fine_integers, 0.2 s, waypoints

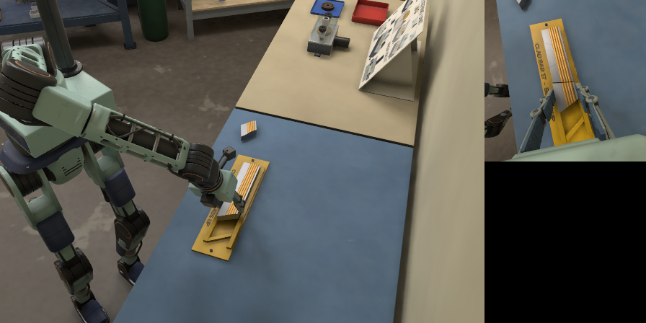R 542 174 910, -6 41 -91, 92 38 11, 49. Camera 1077 -382 1852, -47 53 -71, 74 67 1
54211,17442,91014,-15352,-23683,-4617,4911

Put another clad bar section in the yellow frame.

54095,17591,90750,-15335,-23531,-4409,3924
